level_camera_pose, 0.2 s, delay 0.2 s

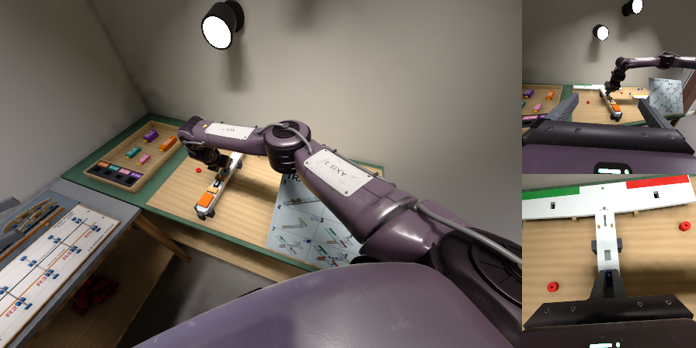R -153 565 513, 17 86 48, 94 0 -34, 11. L -507 331 154, 66 7 75, 75 -11 -65, 110. Base. Head -20 50. Camera 659, 0 77 64, 100 0 0
R462641378517586548594500466011 L373583289566507575575489435110 B500500500 E500500

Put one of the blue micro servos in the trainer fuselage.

R462643378517586548594500466000
